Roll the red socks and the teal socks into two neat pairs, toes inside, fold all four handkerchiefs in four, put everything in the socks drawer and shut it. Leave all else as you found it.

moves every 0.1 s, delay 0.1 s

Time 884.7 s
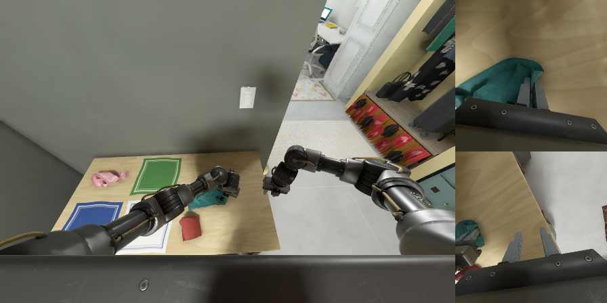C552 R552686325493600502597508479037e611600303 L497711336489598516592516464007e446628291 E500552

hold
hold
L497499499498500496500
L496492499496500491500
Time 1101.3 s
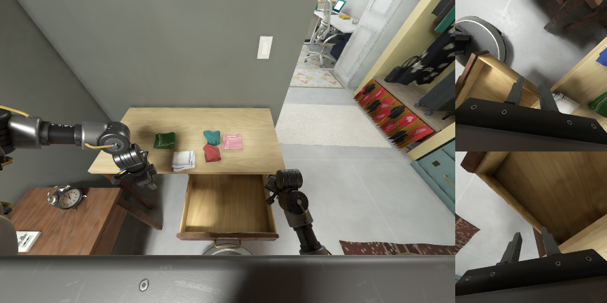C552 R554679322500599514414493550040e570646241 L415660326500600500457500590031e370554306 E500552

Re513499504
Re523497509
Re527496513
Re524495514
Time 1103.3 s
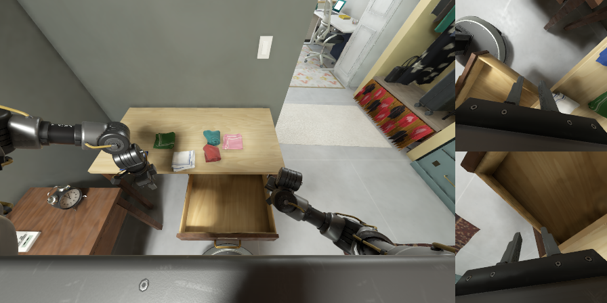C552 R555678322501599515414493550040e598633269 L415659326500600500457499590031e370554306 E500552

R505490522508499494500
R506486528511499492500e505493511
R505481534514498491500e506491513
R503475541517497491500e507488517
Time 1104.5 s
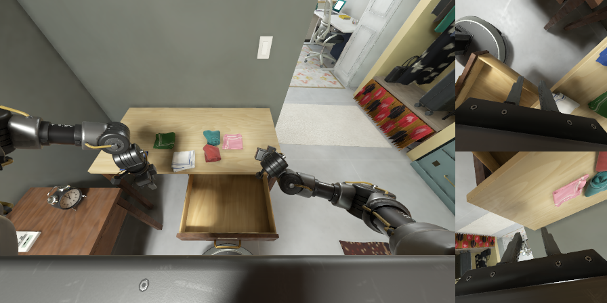C552 R542646368504560580403483518040e609611294 L415660326500600500457499590031e370554306 E500552

R458492498505476508500e515470516
R464503486498476508500e516468515
R469510476491476507500e514465517
R475515469486477505500e509463519
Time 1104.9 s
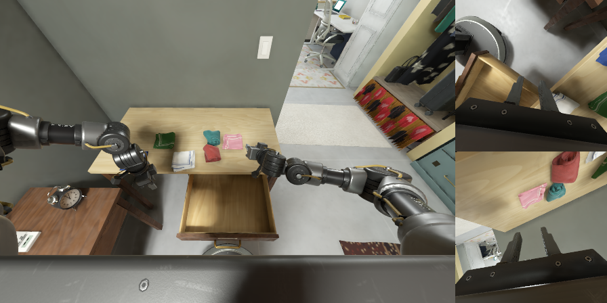C552 R525644366471555579405472485040e615598301 L415660326500600500457499590031e370554306 E500552

R486519463481480502500e506460520
R502522460477484497500e504459519
R519523459474489493500e503459517
R533522460473495489500e502461515
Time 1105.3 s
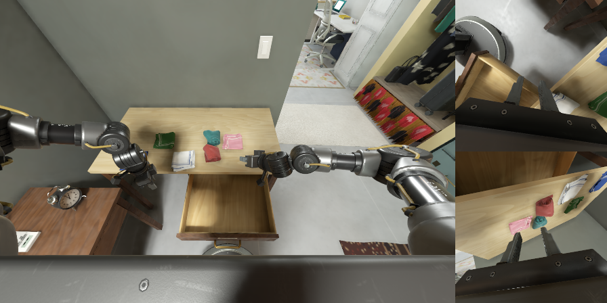C552 R522652351454573551411465470040e617582308 L415659326500600500457500590031e370554306 E500552

R545518462473500486500e501462513
R553512466475504484500e501465510
R557506471478507483500e502468507
R556501475481509483500e500471506
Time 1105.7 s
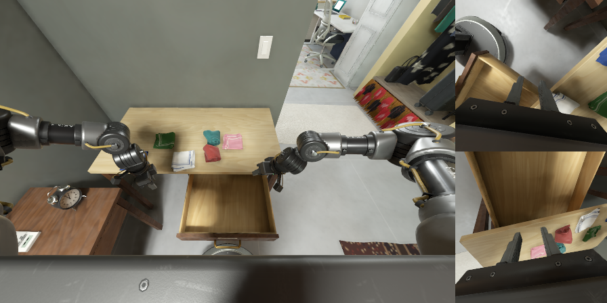C552 R541658336470593521405474483040e619568312 L415659326500600500457500590031e370554306 E500552

R550496479484509484500e498473506
R538492485488507486500e494478507
R527489491492504488500e491481508
R519490495495503490500e493484507
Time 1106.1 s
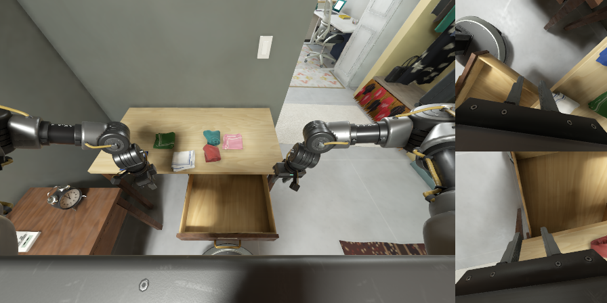C552 R558657328490599505401490497040e619561313 L415659326500600500457499590031e370554306 E500552

R512493497497502494500e495490504
R506497498498501497500
hold
R501500500
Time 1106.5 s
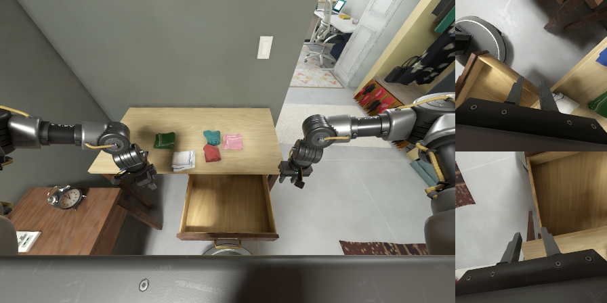C552 R564654327500600500400500500040e617556315 L415660326500600500457500590031e370554306 E500552

hold
hold
hold
B508500500
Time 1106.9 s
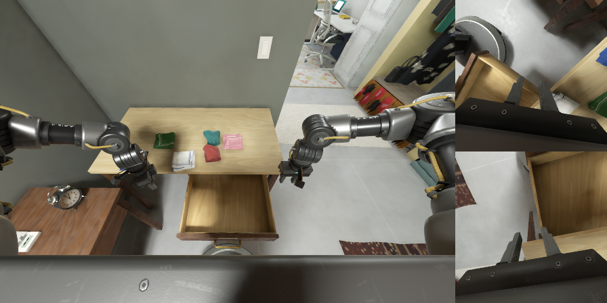C552 R565654327500600500400500500040e617556315 L415660326500600500457500590031e370554306 E500552

B522500500
B536500500
B547500500
B554500500
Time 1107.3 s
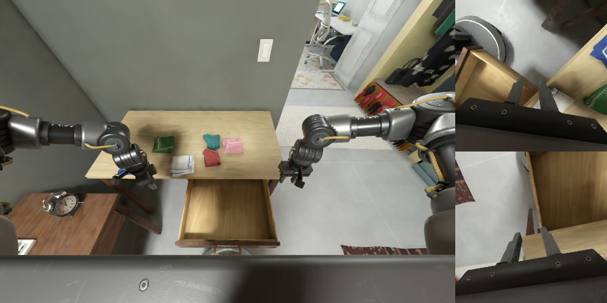C552 R565654327500600501400500500040e617556316 L415659327500600501457499590031e370554307 E500552

B553500500
B548500500
B537500500
B522500500
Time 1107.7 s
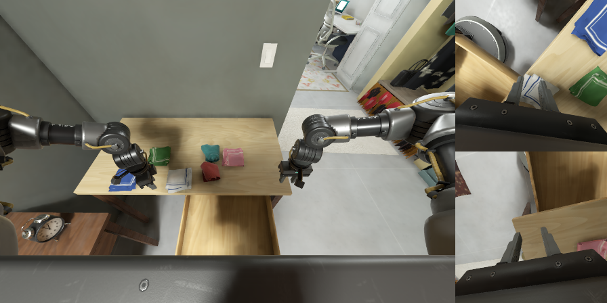C553 R565654326500600500400500500040e617556313 L415660326500600500457500590031e370554305 E500552

hold
hold
hold
hold
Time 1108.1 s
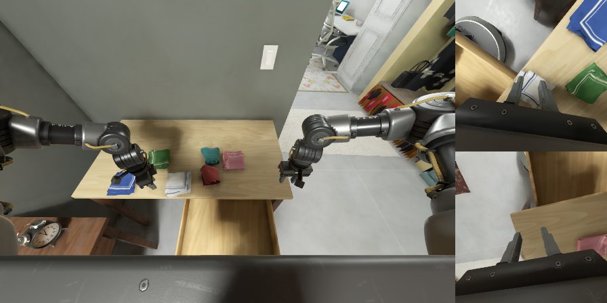C552 R565654327500600500400500500040e617556316 L415659327500600501457499590031e370554307 E500552

hold
hold
R500504500e500504500 L500504500e500504500
R500510498e500511500 L500510498e500511500
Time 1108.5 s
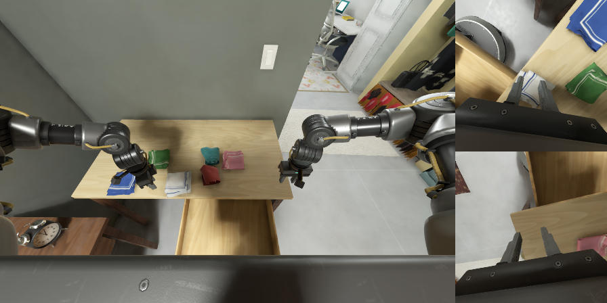C552 R565654327500600500400500500040e617556314 L415660326500600500457500590031e370554306 E500552

R500517499e500518500 L500517499e500518500
R500518500e500519500 L500518500e499519499
R500514501e500513500 L500514501e500514500
Re500506500
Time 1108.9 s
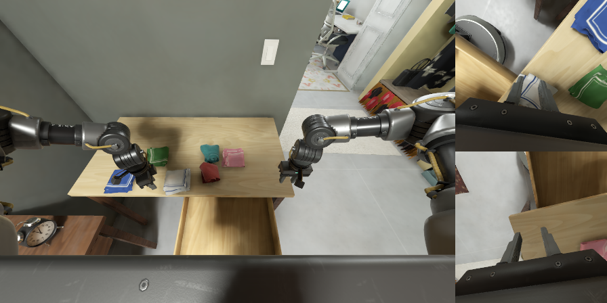C552 R565654326500600500400500500040e617556314 L415660326500600500457500590031e370554306 E500552

hold
hold
hold
hold
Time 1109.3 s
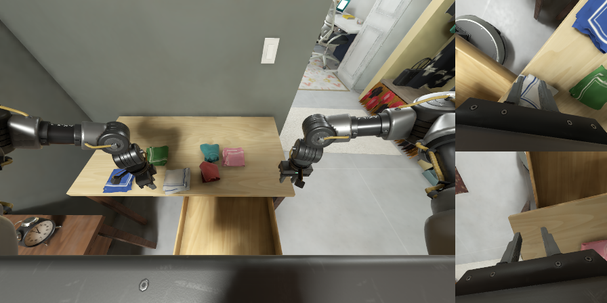C552 R565654327500600500400500500040e617556315 L415659326500600501457499590031e370554306 E500552

R490504512 L498503512500492500503
R481508523501500500500 L497506524501485500500
R476510528 L496507530501481500500
R476510528501500501500 L496507530501481499503
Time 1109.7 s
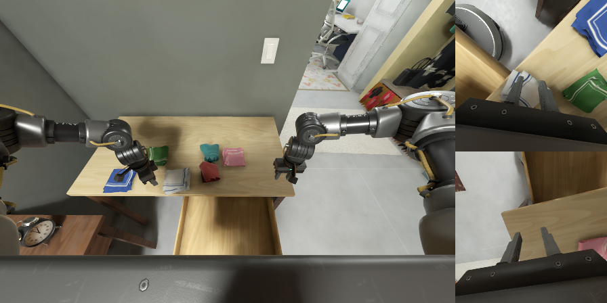C552 R558656334500600501400500500040e609558319 L414661334500600501442499581034e372556308 E500552

R476510528502500501500 L496507529502481499500
R477510527 L496506528502481500500
R477509527502500500500 L497506528501481500500
R476509528502500501500 L497506529501481500500
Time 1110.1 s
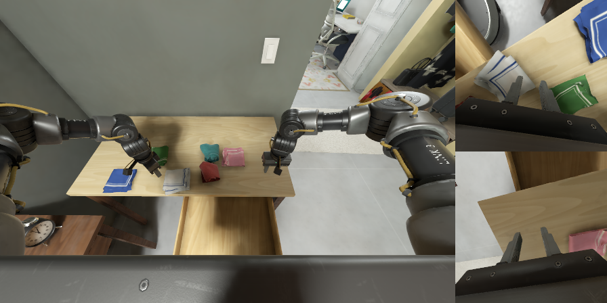C552 R548660346499600503400499500040e598562324 L413664346500600503422498562035e376559311 E500552

R476510528502500501500 L496507530502481500500
R476510528 L496507529502481500503
R477509528502500500500 L496506528502482500500
R477509527502500501500 L496507528501482500500
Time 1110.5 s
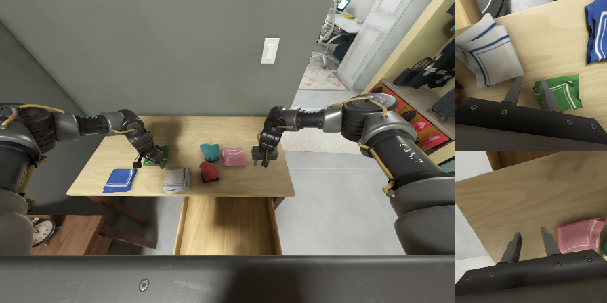C552 R538665358498600504400498500040e585565327 L411667358499600504408497538038e382563314 E500552

R477510527502500501500 L496507529501481500500
R477510528502500500500 L496506529502481500500
R477509528502500500500 L496506529502481500500
R476509527502500501500 L496506528502481500500
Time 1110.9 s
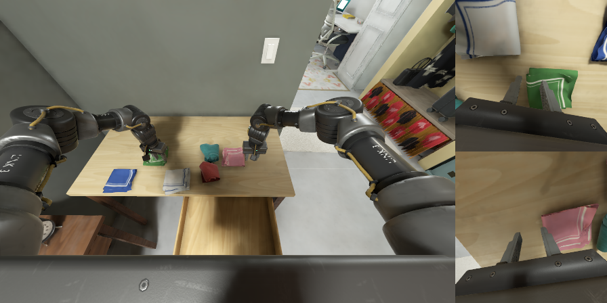C552 R530668368498600506400498500040e573568328 L410669369498600505401497515038e388566318 E500552

R476510527502500500500 L496507528502481500500
R479509526502500500500 L496506527501483500500
R486505517 L498504517501489500500
hold
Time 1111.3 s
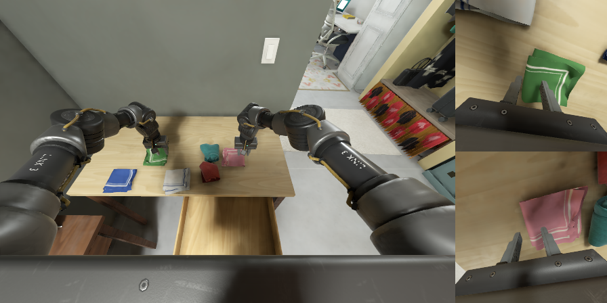C552 R520672379497600508400497500040e550575326 L408672381497600506401498488038e404573323 E500552

R500500500501500500500
hold
hold
R501513499500500502500 L501513498500500502500
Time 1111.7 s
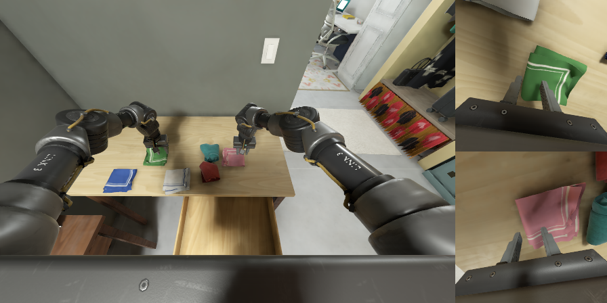C552 R520672380497600509400497500040e550575327 L408672381497600507401498488038e403573323 E500552

R501524497500500503500 L501525496499500503500
R502524497 L501524495
R501513499 L501513499
R500505500
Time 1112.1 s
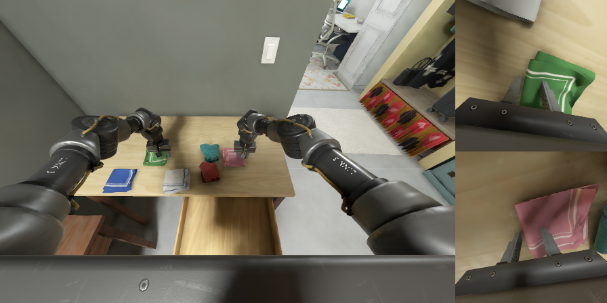C552 R520681378494599508400494500040e549581324 L408681379494600506401495488038e408579323 E500552

R499501499500500500492 L499502499501500500494
R498502499 L498502499
R496502499500500500485 L496502500500500500487
R494501500 L496502500
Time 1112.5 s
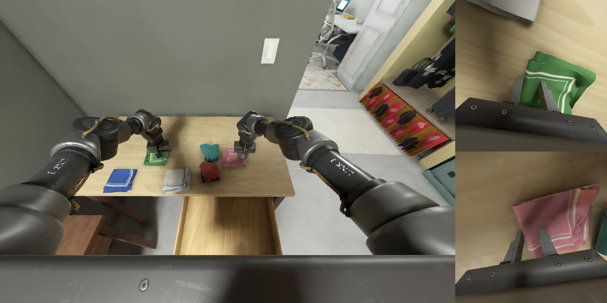C552 R520681379494599509400494500025e548581325 L408681380494600507401495488025e407579323 E500552

R494501500500500500490 L496502499499500500490
R495501500500500500490 L494502499500500500490
R496502500500500500495 L495502499500500500494
R496502500 L494502499
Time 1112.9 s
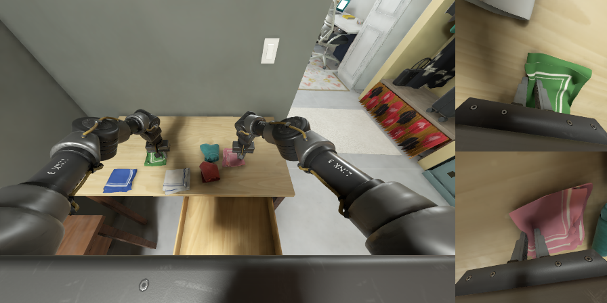C552 R518681379494599509400494500011e546581324 L406680380494600506401495488011e406579323 E500552

R496502500500500500494 L495502499500500500494
R495502500500500500494 L495502499500500500494
R496502500 L495503500
L497503500
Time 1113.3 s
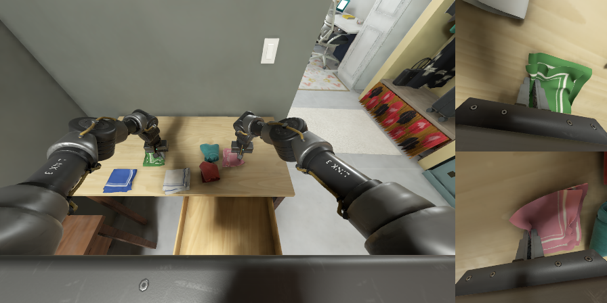C552 R516681379494599509400494500004e544582324 L405680380495600507401495488009e405579323 E500552

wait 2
R500501501 L499502500
R500499501 L499500500
R499498501 L499499500
R500496500 L499496499
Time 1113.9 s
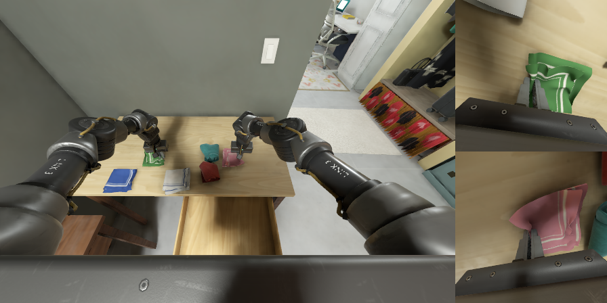C552 R516680379494599509400494500004e544581324 L404680379494600506401495488008e405579322 E500552

R499487499 L498488498
R498478498 L497479498
R497474498 L497474498
R497474498 L497474498
